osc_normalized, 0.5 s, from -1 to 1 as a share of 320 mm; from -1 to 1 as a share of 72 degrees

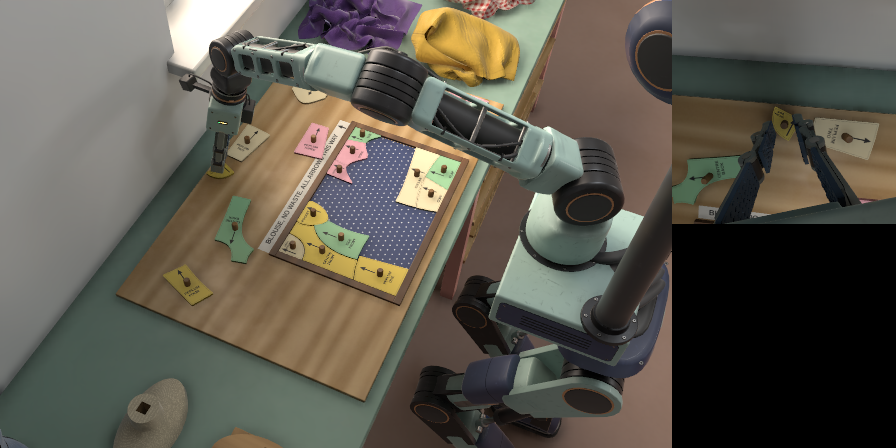R 707 30 57, 19 7 -98, 34 -94 0, 28. Base. Camera 62 887 1220, 25 -55 -80, -91 -42 0

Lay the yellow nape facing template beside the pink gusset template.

[-0.003, 0.000, -0.050, 0.000, 0.000, 0.000, 0.59, 0.000, 0.000, 0.000]
